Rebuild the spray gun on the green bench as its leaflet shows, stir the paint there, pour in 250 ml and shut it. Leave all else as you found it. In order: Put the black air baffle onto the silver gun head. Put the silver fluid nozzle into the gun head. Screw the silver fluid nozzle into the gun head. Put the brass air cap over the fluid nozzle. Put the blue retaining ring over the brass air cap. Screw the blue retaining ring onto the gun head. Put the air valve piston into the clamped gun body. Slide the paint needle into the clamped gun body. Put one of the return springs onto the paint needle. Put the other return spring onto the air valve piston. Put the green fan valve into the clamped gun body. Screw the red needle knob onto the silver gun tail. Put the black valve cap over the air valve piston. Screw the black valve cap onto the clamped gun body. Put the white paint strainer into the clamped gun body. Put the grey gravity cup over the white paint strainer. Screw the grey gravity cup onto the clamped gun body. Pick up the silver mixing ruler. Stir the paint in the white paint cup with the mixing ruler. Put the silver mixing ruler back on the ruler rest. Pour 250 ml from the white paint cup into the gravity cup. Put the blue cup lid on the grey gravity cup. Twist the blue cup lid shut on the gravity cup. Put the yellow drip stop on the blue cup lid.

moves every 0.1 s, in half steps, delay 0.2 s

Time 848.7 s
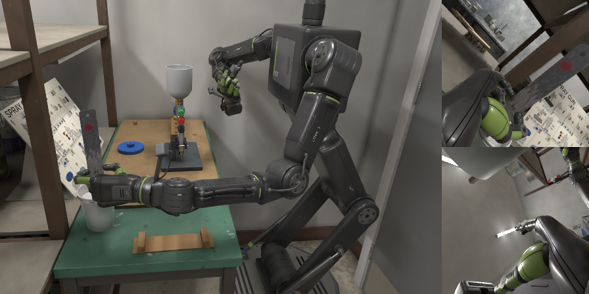C523 R507546528526407473451512413096t515488623i523605624m506607625r490540566l479539559e498554626 L426589424436504576576504564018t517476607i517432608m506455563r490457556l478458551e543598436

L488498530
L481496529
L477496524
L475496514
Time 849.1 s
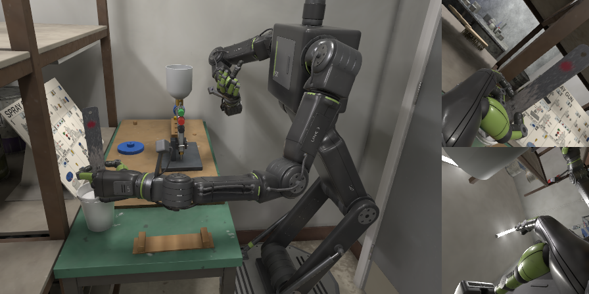C523 R507546529526407473451512413096t515488623i523605624m506607625r490540566l479539559e498554626 L424589429436504576577504564018t517476607i517432608m506455563r490457556l478458551e543599439

L480498504
L488498492
L497498483
L507496472
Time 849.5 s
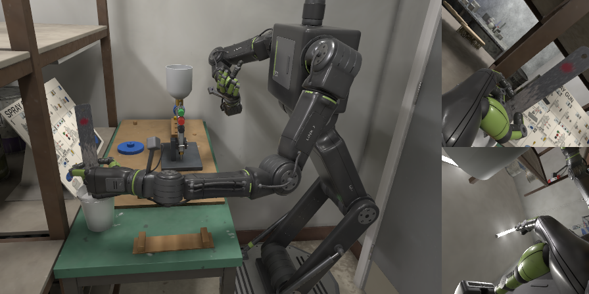C523 R507546529526407473451512413096t515488623i523605624m506607625r490540566l479539559e498554626 L419589431436503576577504564018t517476607i517432608m506455563r490457556l478458551e539598440

L515496470
L523496471
L526498479
L518498487t499490496
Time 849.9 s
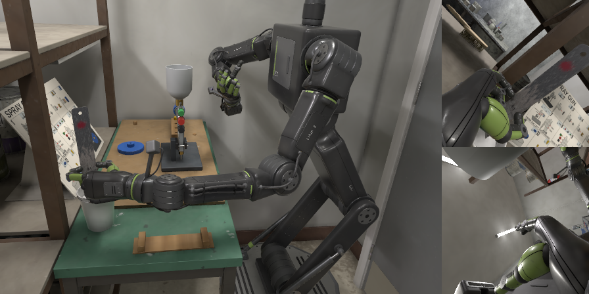C523 R507546529526407473451512413096t515488623i523605624m506607625r490540566l479539559e498554626 L421589426436504576576504564018t517476607i517432608m506455563r490457556l478458551e538597438

hold
hold
hold
hold
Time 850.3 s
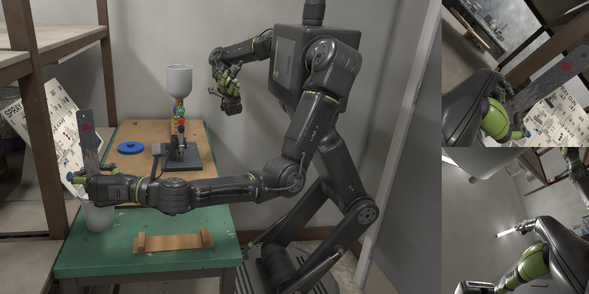C523 R507546529526407473451512413096t515488623i523605624m506607625r490540566l479539559e498554626 L423589423436504576576504564018t517476607i517432608m506455563r490457556l478458551e540597436

L513496502
L521496503
L518498509
L509498518
